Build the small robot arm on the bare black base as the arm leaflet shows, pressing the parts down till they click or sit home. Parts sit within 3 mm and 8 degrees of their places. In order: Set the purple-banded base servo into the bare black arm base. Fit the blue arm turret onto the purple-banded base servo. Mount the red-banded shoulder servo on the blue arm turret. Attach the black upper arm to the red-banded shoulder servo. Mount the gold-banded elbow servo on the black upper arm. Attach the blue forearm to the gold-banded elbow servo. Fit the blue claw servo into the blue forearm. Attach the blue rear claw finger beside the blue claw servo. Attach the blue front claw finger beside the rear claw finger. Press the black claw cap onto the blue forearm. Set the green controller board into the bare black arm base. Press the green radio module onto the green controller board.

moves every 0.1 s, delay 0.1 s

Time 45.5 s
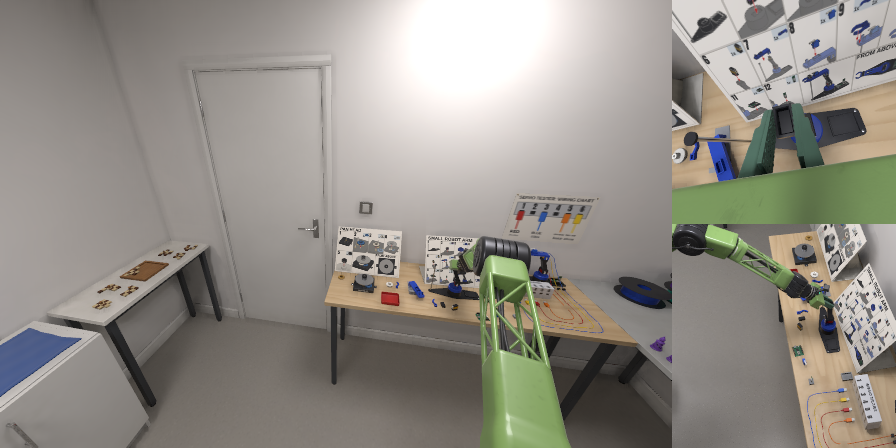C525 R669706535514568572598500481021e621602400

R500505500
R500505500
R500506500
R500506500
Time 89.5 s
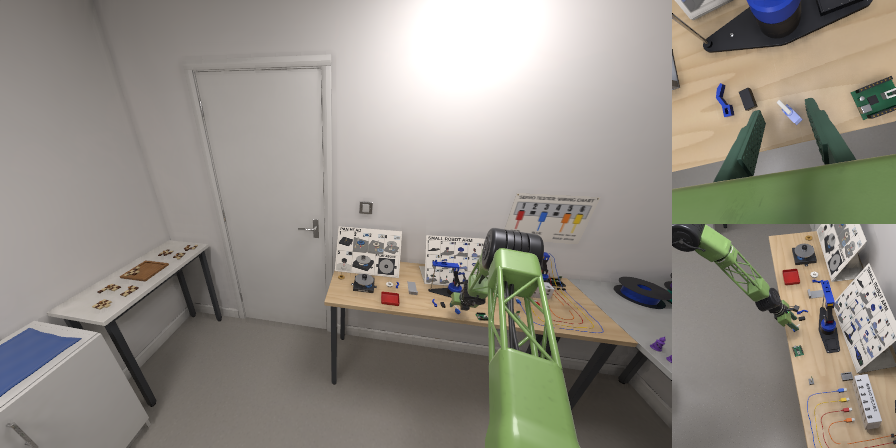C525 R660737494513584552597501474060e622593396

R499498498499518499500
R500498498500518499500
R499499498500518498500
R499499498500518498500
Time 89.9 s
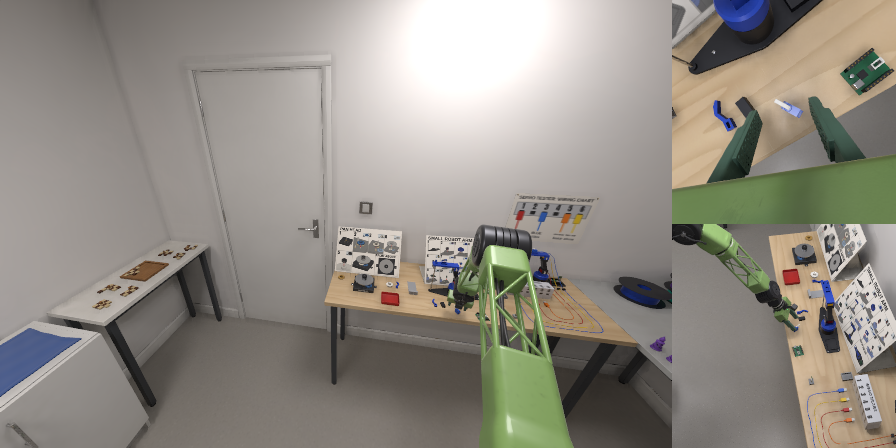C525 R660736493527585546586500448062e616591399

R499498498500518498500
R499498498501518498500
R499499498501519498500
R499499498501519498500
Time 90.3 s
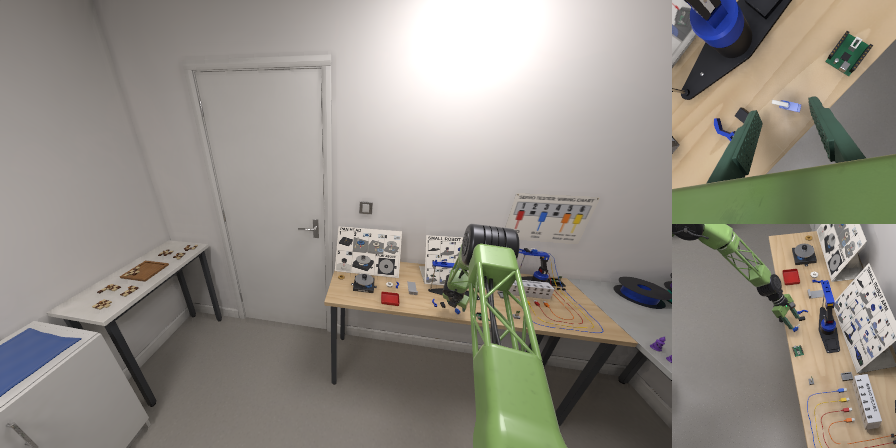C525 R659735492541584537568499427062e609592401

R498499498502518498500
R499498498502517497500
R500498498502516497500
R499499498501512498500
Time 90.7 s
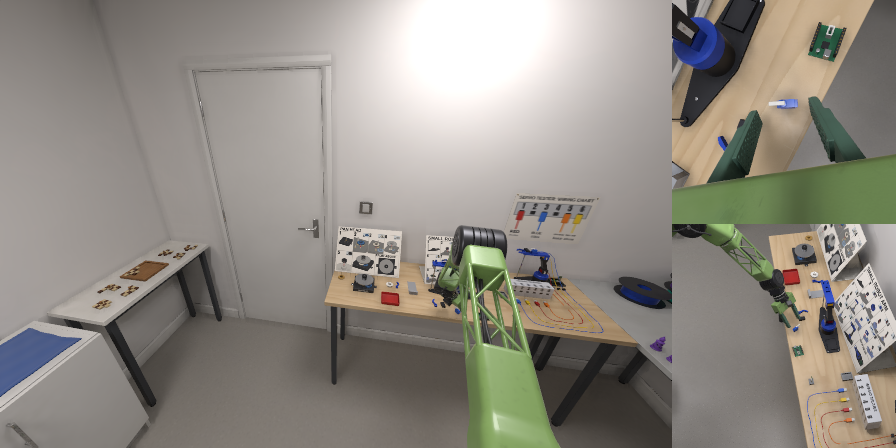C525 R659735491552581526546500411062e604594404

R499499498501508499500
hold
R500500500500501500500
R500500500
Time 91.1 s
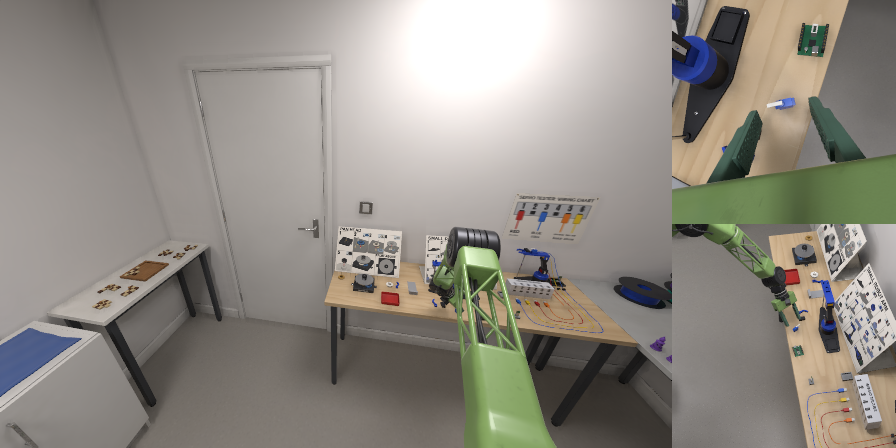C525 R659734490556580521534500406062e601596405

hold
hold
hold
R500502500500500500479
R500505500
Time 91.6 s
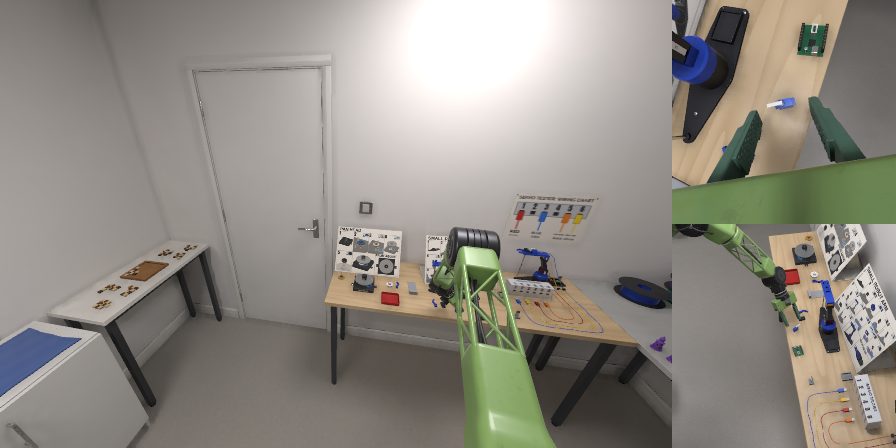C525 R659734490556580520533500406062e601596405

R501509500500500499500
R501512501
R503515502
R505516502
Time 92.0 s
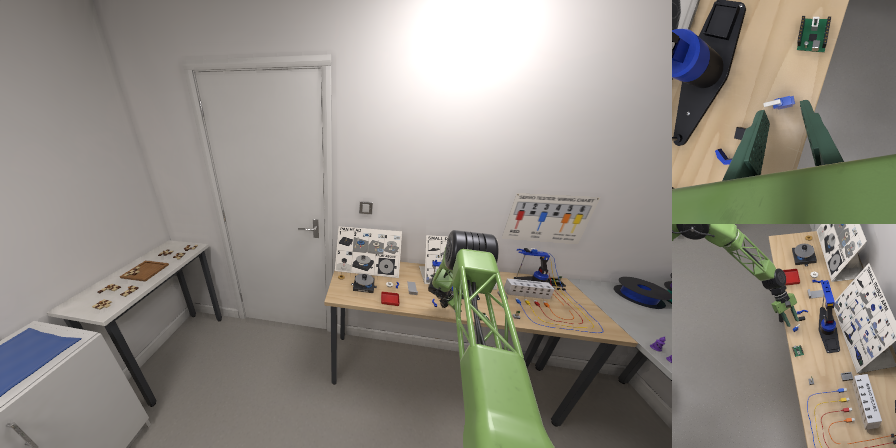C525 R659740491557580520533500406041e602601407

R506515502
R506513502
R505508502
R503504501
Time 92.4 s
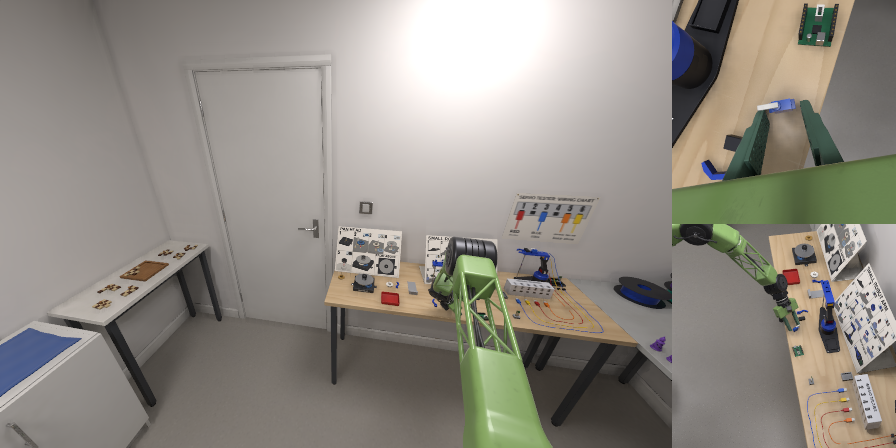C525 R661745491557580520533500406041e603606408

R501502501
hold
hold
R500500499500500500460
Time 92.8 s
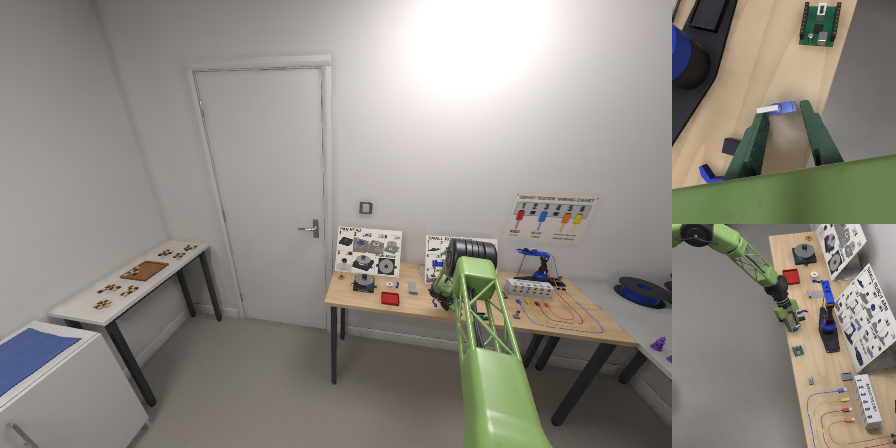C525 R662746492557580520533500406041e604607408

hold
R500500500
hold
hold
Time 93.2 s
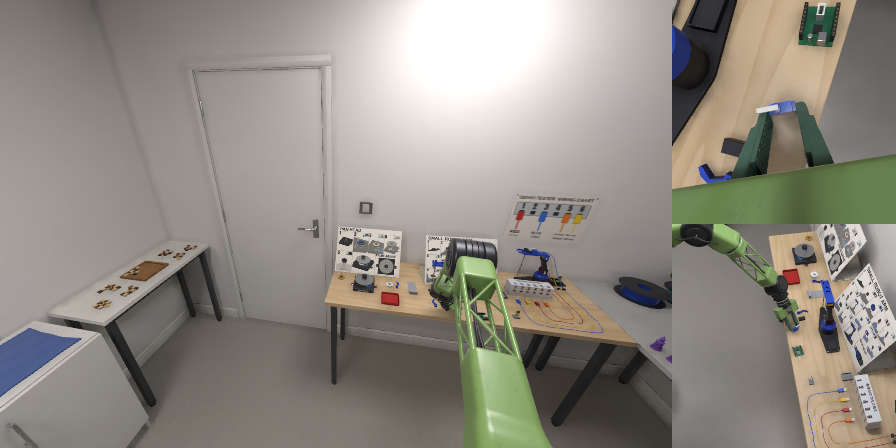C525 R662746491557580520533500406031e604607408

hold
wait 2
R500496500
R500491500500499500500
R499484500501497500500
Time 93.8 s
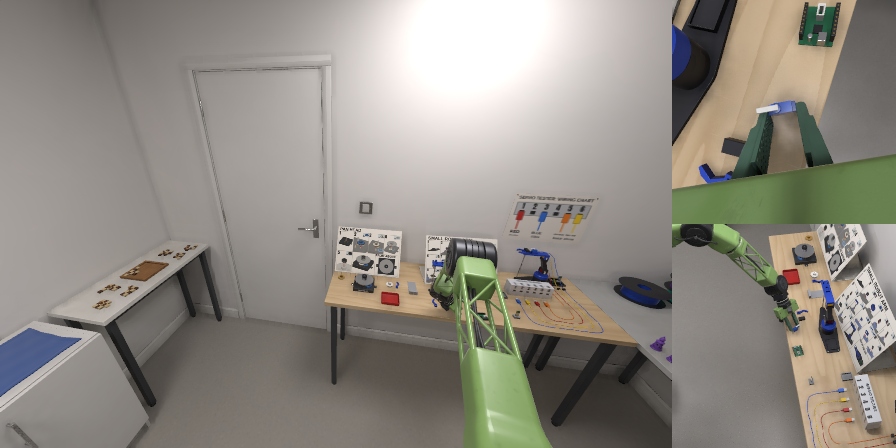C525 R662745491557580520534500406031e604605407

R498478501502494500500
R495469502503489501500
R492463503504485501500
R489460504504483502500
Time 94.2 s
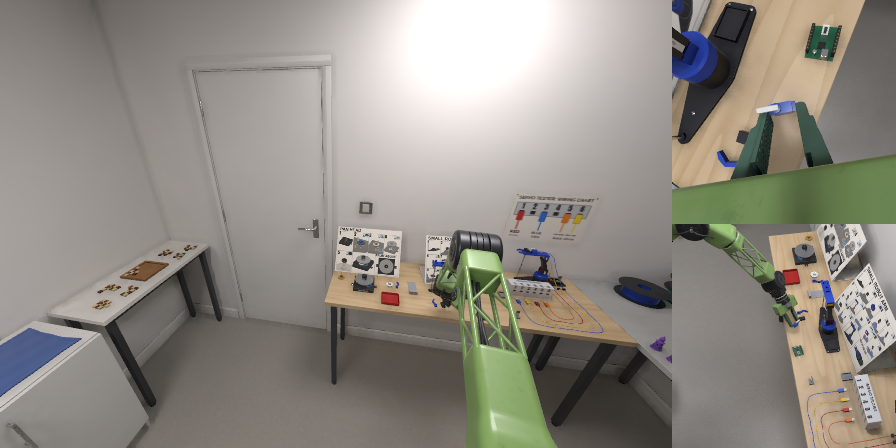C525 R661736492554579528543503410031e604596404

R487461506504482503500
R489461511504481504500
R490462515504482504500
R493471516503485503500
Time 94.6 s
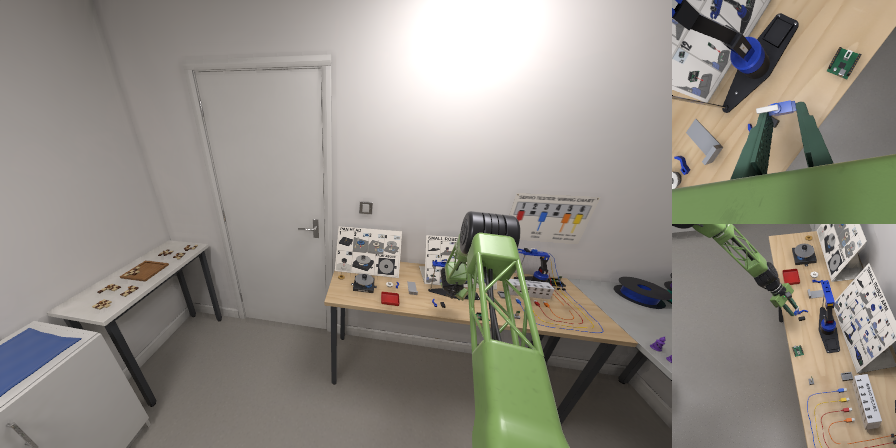C525 R656718495542578546565510425031e606579397

R496479517502488502500
R497483518502490501500
R497481519502490501500
R498477527502486500500
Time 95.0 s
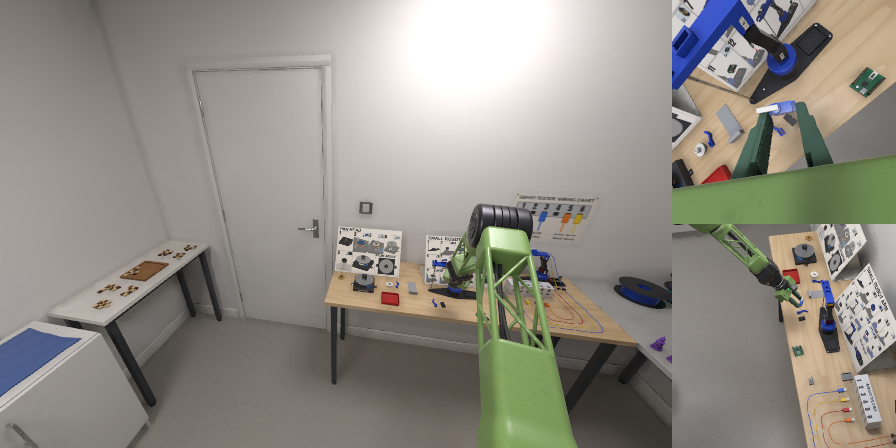C525 R653708502530578556578514439031e608573394

R499476535502484500500
R499480531501486499500
R499484525499490498500
R500485522499492498500
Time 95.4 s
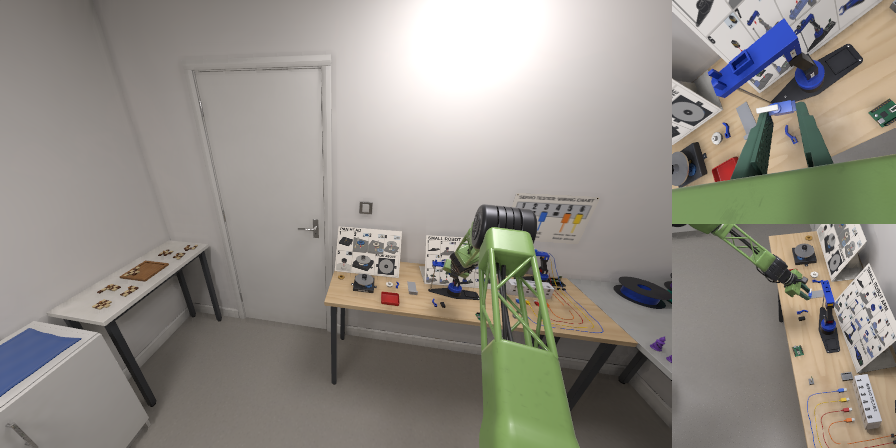C525 R652699514518576562589515457031e610574393

R500486522499491497500
R500485526498490496500
R499483533497488494500
R499489531496489493500
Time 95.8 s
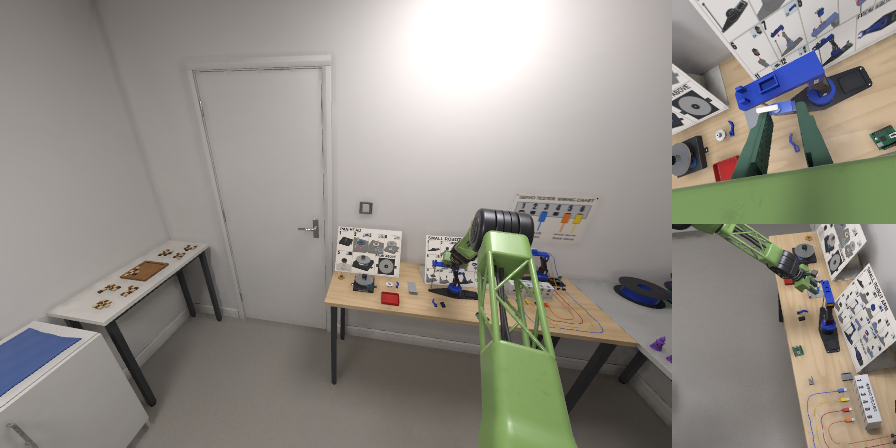C525 R652692524512577562595510469031e610578396

R500499523497493494500
R501506513499496496500
R500509505499498499500
R500506500
